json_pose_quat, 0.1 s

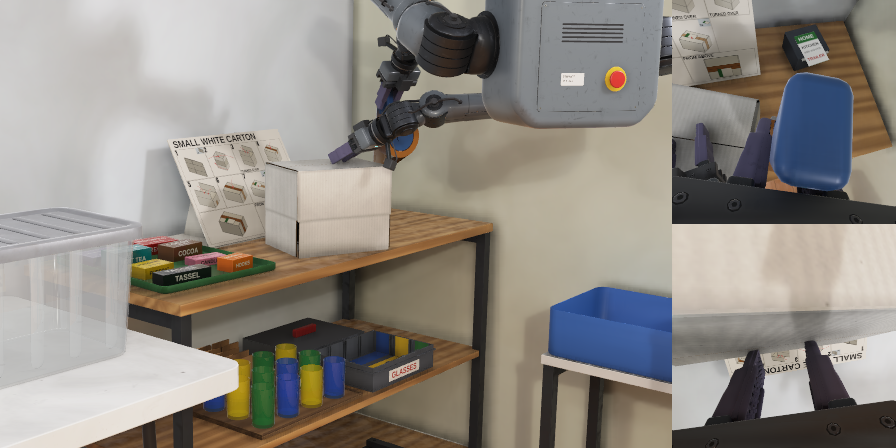R 634 260 231, 67 54 -51, -63 78 0, 41. L 665 125 364, 62 9 -78, 18 -98 3, 27. Base. Camera -1839 1103 551, 93 -31 -19, -32 -95 1
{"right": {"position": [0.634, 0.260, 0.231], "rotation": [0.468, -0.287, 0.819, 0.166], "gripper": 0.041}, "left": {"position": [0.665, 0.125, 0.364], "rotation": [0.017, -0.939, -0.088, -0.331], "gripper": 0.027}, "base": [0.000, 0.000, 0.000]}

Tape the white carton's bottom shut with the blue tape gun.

{"right": {"position": [0.632, 0.257, 0.218], "rotation": [0.456, -0.289, 0.826, 0.162]}, "left": {"position": [0.663, 0.129, 0.371], "rotation": [0.033, -0.940, -0.084, -0.329], "gripper": 0.000}}
